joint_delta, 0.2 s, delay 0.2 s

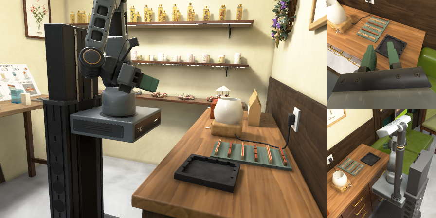R joints 76 6 140 69 82 22, 288 -195 1082, 84 44 -32, 51 -84 17, 27. Torso joints 531. Base. Camera 558 -862 1156, -32 93 -20, 94 34 3

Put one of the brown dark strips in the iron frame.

R336582428471484548500
